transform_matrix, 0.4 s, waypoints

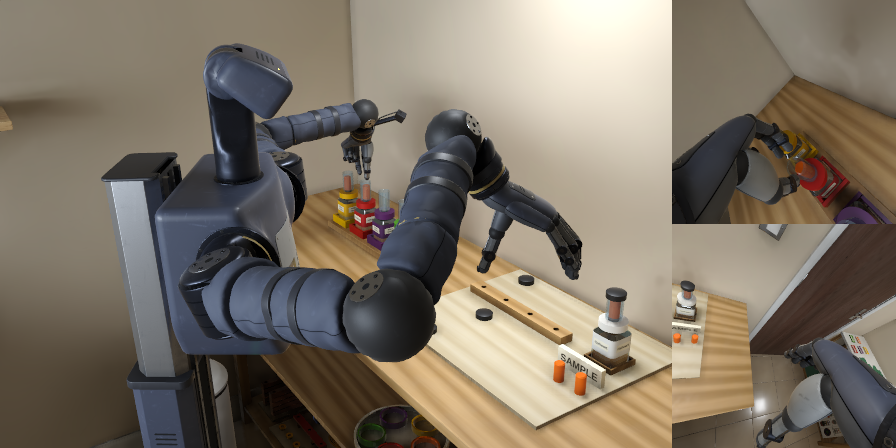R 486 -148 389, 0 0 -100, 100 0 0, 96, tips 15 -12 123, 21 106 124, 4 106 125, -13 107 122, -28 104 102. L 202 821 203, 3 3 -100, 31 -95 -2, 30, tips 15 -24 125, 24 -70 126, 6 -69 125, -10 -42 60, -22 -41 55. Base. Camera 323 -1098 857, -10 92 -39, 99 9 -5
right matrix: 0.000 1.000 -0.001 0.486 1.000 0.000 0.000 -0.148 0.000 -0.001 -1.000 0.389; gripper: 0.096; thumb: 0.015 -0.012 0.123; index: 0.021 0.106 0.124; middle: 0.004 0.106 0.125; ring: -0.013 0.107 0.122; little: -0.028 0.104 0.102
left matrix: 0.952 0.305 0.029 0.202 0.305 -0.952 0.025 0.821 0.035 -0.015 -0.999 0.203; gripper: 0.030; thumb: 0.015 -0.024 0.125; index: 0.024 -0.070 0.126; middle: 0.006 -0.069 0.125; ring: -0.010 -0.042 0.060; little: -0.022 -0.041 0.055
base: 0.000 0.000 0.000

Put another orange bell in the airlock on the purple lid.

right matrix: 0.000 1.000 0.000 0.486 1.000 0.000 0.000 -0.149 0.000 0.000 -1.000 0.389
left matrix: 0.956 0.294 0.003 0.248 0.294 -0.956 0.005 0.782 0.004 -0.004 -1.000 0.241; gripper: 0.033; thumb: 0.015 -0.022 0.124; index: 0.023 -0.071 0.126; middle: 0.006 -0.070 0.125; ring: -0.010 -0.042 0.064; little: -0.022 -0.041 0.057
